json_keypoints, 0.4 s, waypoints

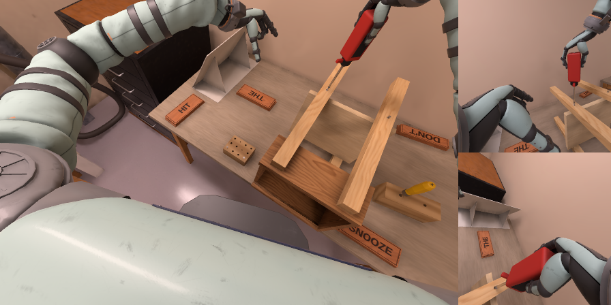R 603 -175 1219, 0 3 -100, 99 16 1, 34, tips 0 17 103, 18 62 105, 4 66 105. L 548 48 1189, -6 -61 -79, -95 29 -15, 60, tips 13 10 103, 13 -88 104, 5 -36 62. Base. Head 15 62. Camera 65 18 1488, 43 12 -89, 27 -96 -1
{"right": {"points": [602.9, -179.0, 1338.4, 576.4, -179.4, 1218.3, 629.8, -170.4, 1218.7], "thumb": [0.4, 17.5, 102.9], "index": [17.5, 62.1, 104.8], "middle": [4.4, 66.4, 105.3]}, "left": {"points": [554.5, 120.8, 1283.7, 509.7, 59.6, 1182.5, 585.6, 36.5, 1194.6], "thumb": [12.5, 10.4, 103.3], "index": [12.7, -88.5, 104.0], "middle": [4.9, -36.4, 62.0]}, "base": [0.0, 0.0, 0.000], "head": [0.270, 1.082]}

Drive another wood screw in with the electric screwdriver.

{"right": {"points": [602.7, -179.5, 1330.2, 582.9, -178.6, 1210.2, 621.5, -172.3, 1210.3], "thumb": [15.0, 59.2, 84.3], "index": [17.1, 36.2, 95.9], "middle": [4.2, 48.1, 100.2]}, "left": {"points": [554.5, 120.7, 1283.8, 509.6, 59.6, 1182.5, 585.5, 36.6, 1194.5], "thumb": [12.5, 10.4, 103.4], "index": [12.7, -89.5, 104.0], "middle": [5.5, -36.9, 61.6]}, "base": [-0.1, 0.2, 0.000]}
